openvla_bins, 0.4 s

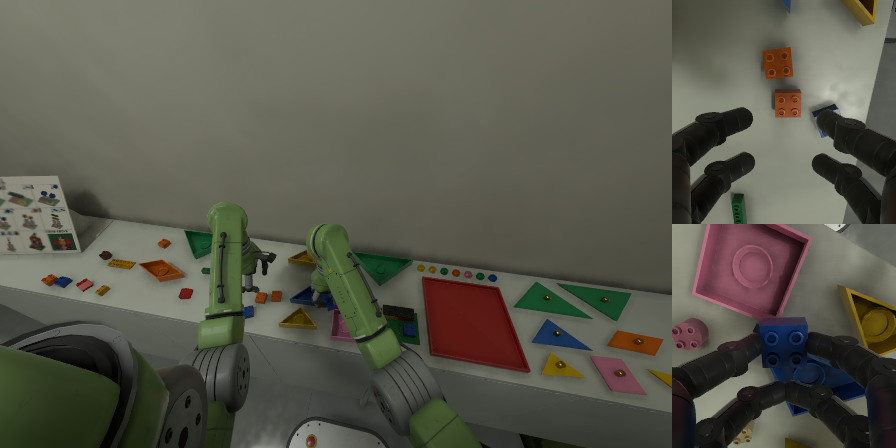R -19 219 685, 0 72 70, -95 21 -22, 25, tips 18 -20 146, 18 21 146, -18 5 141, -18 -5 141. L -248 170 696, 0 72 70, -15 69 -71, 44, tips 18 30 146, 18 -30 146, -18 -30 146, -18 30 146. Base. Camera 722, 0 -72 -70

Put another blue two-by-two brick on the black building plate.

162 136 115 129 40 44 20 128 128 128 128 128 128 128 128 128 128 128 128 128 128 128 128 128 128 89 128 128 128 128 128 128 128 128 128 128 128 128 128 128 128
